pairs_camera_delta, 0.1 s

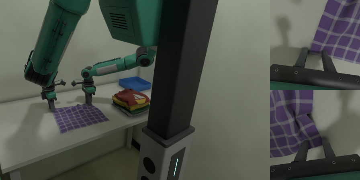R -311 83 1263, -8 92 38, -58 -36 73, 38. L -506 112 1150, -4 91 42, 59 36 -72, 38. Base. Camera 603, 9 -92 -38

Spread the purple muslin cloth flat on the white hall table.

R: position x=+1 y=+0 z=+7 rotation rx=-0.1 ry=+0.1 rz=-0.1 grip=+1 | L: position x=-4 y=+3 z=+0 rotation rx=+0.2 ry=+0.0 rz=+0.0 grip=-1 | base forward=+0 left=+0 turn_left=+0.0
